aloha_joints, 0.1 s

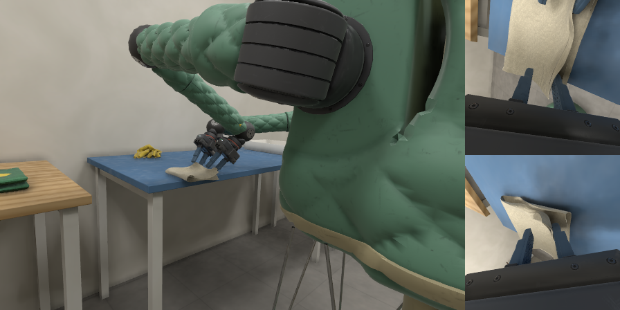R joints 80 46 -91 96 123 -63 -147, 776 -111 838, -22 65 -73, 1 -74 -67, 32. L joints 104 -2 -120 97 -89 102 -89, 669 -109 834, 20 66 -72, 1 -74 -67, 32. Torso joints 581. Base. Camera -148 554 1040, 72 -68 -14, -68 -73 4
[1.810, -0.035, -2.086, 1.696, -1.554, 1.772, -1.559, 0.29, 1.402, 0.797, -1.581, 1.674, 2.140, -1.100, -2.571, 0.29, 0.581, 0.000, 0.000, 0.000]

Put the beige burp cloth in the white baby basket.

[1.814, -0.035, -2.082, 1.695, -1.549, 1.775, -1.564, 0.29, 1.403, 0.799, -1.577, 1.675, 2.140, -1.105, -2.569, 0.29, 0.581, 0.000, 0.000, 0.000]
